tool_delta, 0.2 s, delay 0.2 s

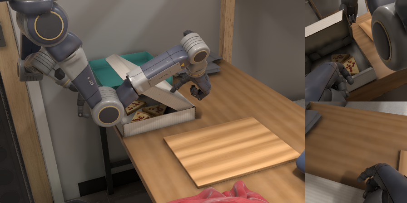R 91 521 1068, -52 77 37, 85 41 33, 57, tips 15 -2 125, 15 97 125, 6 44 74, -10 40 66, -21 39 60. L -203 551 987, 17 96 -23, -93 7 -37, 34, tips 15 -13 110, 15 -81 111, 6 -44 74, -10 -40 66, -21 -39 59. Base. Camera 621, -2 46 89, 100 5 0

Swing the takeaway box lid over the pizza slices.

R497500509499499499501t499499499m500500500r500500500l500500500 L502508496500501499507t500504506i500495508m500500500r500500500l500500500 B500500500
